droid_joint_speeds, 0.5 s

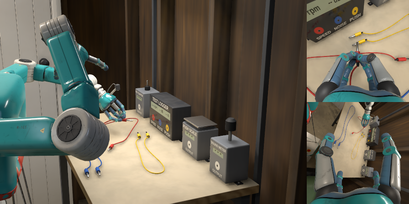R joints 84 55 -17 127 105 -82 104, 322 -81 396, 25 74 -62, 97 -18 18, 126, tips 0 -73 123, 72 0 123, 0 72 123, -72 0 123. L joints 17 90 -23 109 -90 34 -49, 504 436 82, 66 -32 -69, 12 -85 51, 3, tips 0 2 120, 6 0 123, 0 -15 122, -14 0 121. Torso joints 382. Base. Camera 294 -1260 632, 19 94 -27, 98 -20 0

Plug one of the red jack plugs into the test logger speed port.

[0.00, 0.00, 0.00, 0.00, 0.00, 0.00, 0.00, 0.00, 0.000, 0.000, 0.000, 0.000, 0.000, 0.000, 0.000, 0.000, 0.000, 0.000, 0.000, 0.000, 0.17, -0.22, -0.06, -0.05, -1.04, 0.29, 1.23, 1.00, 0.000, 0.000, 0.000, 0.000, 0.000, 0.000, 0.000, 0.000, 0.000, 0.000, 0.000, 0.000, 0.000, 0.000, 0.000, 0.000]
